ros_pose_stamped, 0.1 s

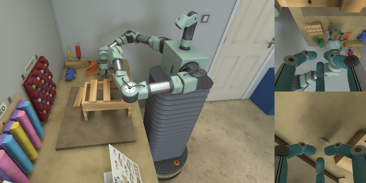R 503 -434 64, 0 1 -100, -99 -16 0, 20, tips 0 -18 133, 16 9 133, -16 9 132. L 435 -217 305, -6 -69 -72, 89 29 -35, 18, tips 0 17 146, 15 -8 146, -15 -8 146. Base. Camera 555 828 900, -22 -75 -63, -97 24 6
right_pose: {position: {x: 0.5034, y: -0.4335, z: 0.0642}, orientation: {x: -0.760, y: 0.650, z: 0.001, w: 0.003}}
right_gripper: {position: 0.0202}
right_thumb: {thumb_x: 0.0000, thumb_y: -0.0184, thumb_z: 0.1328}
right_index: {index_x: 0.0156, index_y: 0.0091, index_z: 0.1326}
right_middle: {middle_x: -0.0155, middle_y: 0.0090, middle_z: 0.1322}
left_pose: {position: {x: 0.4351, y: -0.2170, z: 0.3050}, orientation: {x: 0.493, y: 0.785, z: -0.332, w: 0.174}}
left_gripper: {position: 0.0182}
left_thumb: {thumb_x: 0.0000, thumb_y: 0.0173, thumb_z: 0.1464}
left_index: {index_x: 0.0151, index_y: -0.0085, index_z: 0.1463}
left_middle: {middle_x: -0.0145, middle_y: -0.0083, middle_z: 0.1463}
base: {forward: 0.0000, left: 0.0000, turn_left: 0.000}

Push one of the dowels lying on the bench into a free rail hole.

right_pose: {position: {x: 0.5034, y: -0.4330, z: 0.0613}, orientation: {x: -0.760, y: 0.650, z: 0.001, w: 0.003}}
right_gripper: {position: 0.0201}
right_thumb: {thumb_x: 0.0000, thumb_y: -0.0183, thumb_z: 0.1328}
right_index: {index_x: 0.0152, index_y: 0.0094, index_z: 0.1328}
right_middle: {middle_x: -0.0157, middle_y: 0.0089, middle_z: 0.1327}
left_pose: {position: {x: 0.4352, y: -0.2170, z: 0.3050}, orientation: {x: 0.493, y: 0.785, z: -0.332, w: 0.174}}
left_gripper: {position: 0.0183}
left_thumb: {thumb_x: 0.0000, thumb_y: 0.0180, thumb_z: 0.1461}
left_index: {index_x: 0.0154, index_y: -0.0091, index_z: 0.1463}
left_middle: {middle_x: -0.0140, middle_y: -0.0079, middle_z: 0.1467}
base: {forward: -0.0001, left: 0.0000, turn_left: 0.000}
